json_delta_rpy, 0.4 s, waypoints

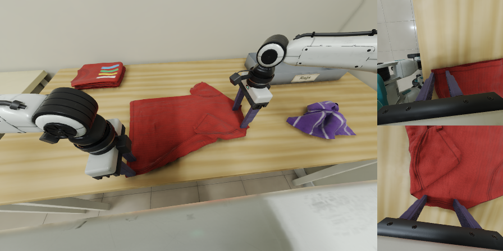R 458 -261 15, 0 0 -100, 100 1 0, 85. L 296 158 20, 0 0 -100, 100 7 0, 35. Base. Head -7 54. Camera 142 -8 429, 58 -7 -81, -12 -99 0

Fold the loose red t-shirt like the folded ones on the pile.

{"right": {"position": {"x": -0.1, "y": -1.1, "z": -2.0}, "rotation": {"roll": 0.0, "pitch": 0.0, "yaw": -0.4}}, "left": {"position": {"x": 0.3, "y": 0.0, "z": -7.0}, "rotation": {"roll": -0.1, "pitch": -0.2, "yaw": -0.2}}, "base": {"forward": -0.1, "left": 0.0, "turn_left": 0.0}, "head": {"pan": 0.2, "tilt": -0.1}}
